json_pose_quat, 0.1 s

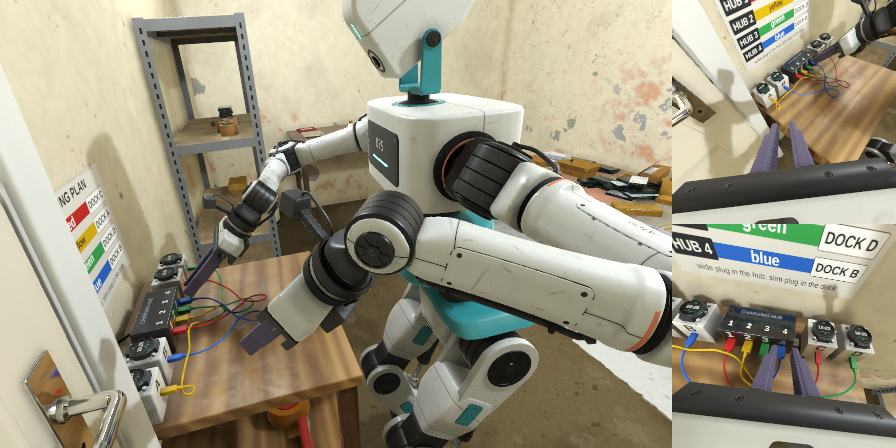R 583 -46 68, 71 7 -70, 10 -99 0, 25. L 408 298 182, 57 -42 -71, -60 -80 0, 19. Base. Camera 347 692 511, -13 -90 -41, -98 17 -7
{"right": {"position": [0.583, -0.046, 0.068], "rotation": [0.020, -0.922, -0.046, -0.384], "gripper": 0.025}, "left": {"position": [0.408, 0.298, 0.182], "rotation": [0.119, 0.877, -0.292, 0.362], "gripper": 0.019}, "base": [0.000, 0.000, 0.000]}

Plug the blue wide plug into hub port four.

{"right": {"position": [0.566, -0.075, 0.093], "rotation": [0.036, -0.920, -0.082, -0.383]}}
